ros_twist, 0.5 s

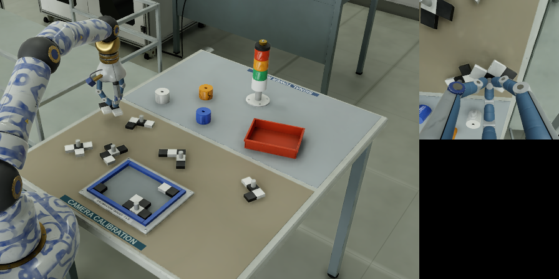R 589 340 74, 1 0 -100, 28 96 0, 7, tips 0 -12 146, 11 7 146, -9 6 146. Base. Camera -196 -884 985, 57 57 -60, 72 -70 2

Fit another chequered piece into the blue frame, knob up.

twist: {linear: {x: -0.099, y: -0.250, z: 0.014}, angular: {x: 0.00, y: 0.02, z: 0.37}}
gripper: {position: 0.017}
thumb: {thumb_x: 0.000, thumb_y: 0.012, thumb_z: -0.010}
index: {index_x: -0.014, index_y: -0.009, index_z: -0.016}
middle: {middle_x: 0.013, middle_y: -0.008, middle_z: -0.017}
cmd_vel: {linear: {x: 0.000, y: 0.000}, angular: {z: 0.000}}
